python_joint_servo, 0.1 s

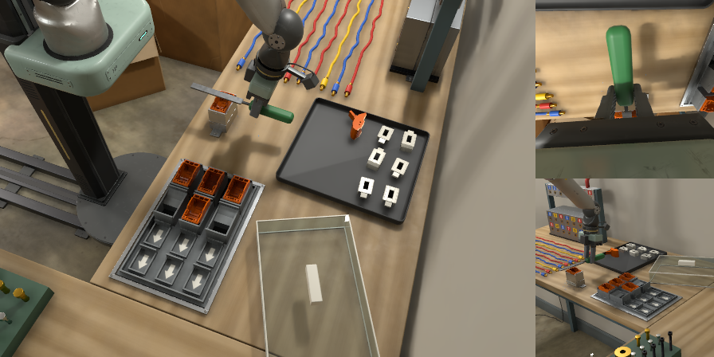R joints 6 39 5 101 -5 53 0, 518 -27 82, -22 0 -98, 2 -100 0, 25. Torso joints 575. Base. Camera 774 -690 814, -19 54 -82, 94 35 2
arm.servo_j([0.112, 0.672, 0.084, 1.765, -0.082, 0.931, -0.002])
arm.gripper.move(0.025)
torso.move(0.575)
base.move(0.000, 0.000, 0.000)

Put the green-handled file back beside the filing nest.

arm.servo_j([0.109, 0.645, 0.128, 1.774, -0.142, 0.937, -0.140])
arm.gripper.move(0.019)
